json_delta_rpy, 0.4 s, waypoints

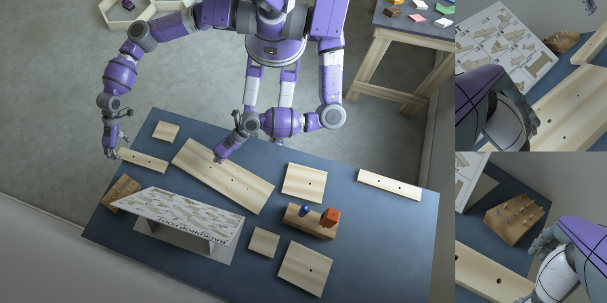R 539 -540 86, 0 7 -100, 99 -13 0, 68, tips 15 5 124, 21 88 126, 4 89 125, -12 89 122. L 492 -125 78, 16 -23 -96, -78 56 -27, 0, tips 21 -44 80, 18 -48 125, 6 -44 75, -10 -40 66. Base. Camera 927 108 1194, -38 -17 -91, -24 97 -8

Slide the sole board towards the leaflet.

{"right": {"thumb": {"thumb_x": -0.3, "thumb_y": -0.4, "thumb_z": -0.1}, "index": {"index_x": 0.0, "index_y": 0.7, "index_z": 0.0}, "middle": {"middle_x": 0.0, "middle_y": -0.1, "middle_z": 0.0}, "ring": {"ring_x": 0.0, "ring_y": -0.1, "ring_z": 0.0}}, "left": {"position": {"x": -83.6, "y": -103.8, "z": -11.7}, "rotation": {"roll": -9.9, "pitch": 0.1, "yaw": -5.5}, "thumb": {"thumb_x": 0.1, "thumb_y": -0.2, "thumb_z": 0.3}, "index": {"index_x": -0.5, "index_y": 0.0, "index_z": 0.3}, "middle": {"middle_x": 0.0, "middle_y": 0.5, "middle_z": 0.3}, "ring": {"ring_x": 0.0, "ring_y": 0.0, "ring_z": -0.1}}, "base": {"forward": 0.1, "left": 0.0, "turn_left": 0.0}}
